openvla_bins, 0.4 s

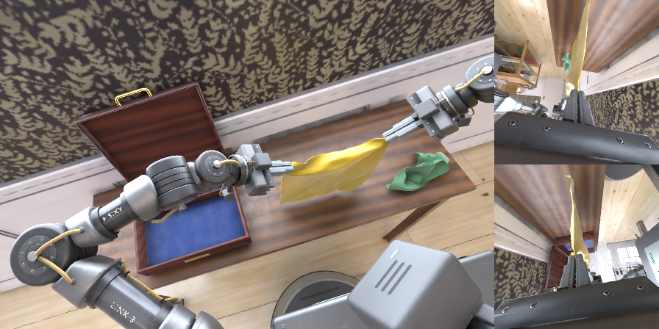R 350 -69 656, -63 47 62, 22 87 -43, 2. L 97 8 656, 84 -4 53, -31 -85 43, 2. Base. Camera 883, -15 -49 -86

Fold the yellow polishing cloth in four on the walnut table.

135 152 118 123 128 127 0 135 152 118 123 129 130 0 128 128 128
